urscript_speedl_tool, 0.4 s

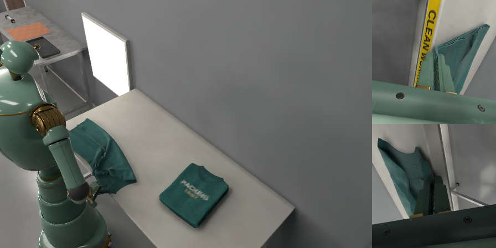R -389 1484 998, 55 64 53, -45 77 -45, 4. L -779 1482 1402, 55 63 54, 46 -77 44, 4. Base. Camera 1496, 4 68 73, 100 -5 0

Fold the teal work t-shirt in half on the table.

speedl(in_tool([0.000, -0.006, -0.005, 0.00, 0.00, 0.00]), a=5) # right
rq_move(252) # right
speedl(in_tool([0.000, 0.006, -0.005, -0.01, 0.00, 0.00]), a=5) # left
rq_move(255) # left
set_base([0.000, 0.000, 0.000])
